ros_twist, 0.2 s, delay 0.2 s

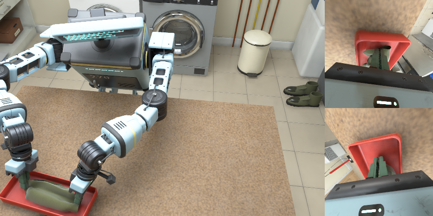R 702 -180 32, 34 -6 -94, -92 17 -35, 5. L 738 31 31, 28 -30 -91, 93 -16 34, 3. Base. Camera 1219 375 995, -71 -8 -70, -11 99 1

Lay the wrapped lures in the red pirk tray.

right_twist: {linear: {x: 0.002, y: 0.000, z: -0.001}, angular: {x: 0.00, y: 0.00, z: 0.00}}
right_gripper: {position: 0.000}
left_twist: {linear: {x: 0.000, y: 0.000, z: 0.000}, angular: {x: 0.00, y: 0.00, z: 0.00}}
left_gripper: {position: 0.000}
cmd_vel: {linear: {x: 0.000, y: 0.000}, angular: {z: 0.00}}
